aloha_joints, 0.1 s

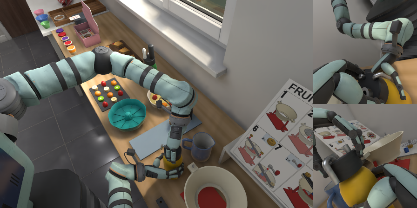R joints 58 -2 -91 71 12 -110 -134, 486 125 896, 79 56 -25, 58 -82 0, 60, tips 13 4 104, 18 76 105, 4 78 104. L joints 77 49 -76 78 148 -84 -57, 485 122 969, 0 0 -100, 44 90 0, 52, tips 19 -4 105, 17 -69 105, 3 -68 105. Torso joints 301. Base. Camera 407 -190 1594, 8 65 -76, 98 -21 -7
[1.336, 0.850, -1.318, 1.363, 2.582, -1.461, -0.998, 0.64, 0.019, -0.004, 0.105, 0.017, -0.069, 0.105, 0.003, -0.068, 0.105, 1.016, -0.027, -1.592, 1.238, 0.209, -1.926, -2.343, 0.75, 0.013, 0.004, 0.104, 0.018, 0.076, 0.105, 0.004, 0.078, 0.104, 0.301, 0.000, 0.000, 0.000]

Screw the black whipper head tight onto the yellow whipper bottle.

[1.336, 0.842, -1.317, 1.351, 2.593, -1.485, -1.014, 0.46, 0.011, -0.038, 0.099, 0.017, -0.046, 0.100, 0.004, -0.057, 0.102, 1.019, -0.022, -1.598, 1.243, 0.207, -1.915, -2.343, 0.56, 0.015, 0.047, 0.094, 0.017, 0.047, 0.101, 0.004, 0.062, 0.102, 0.301, 0.000, 0.000, 0.000]
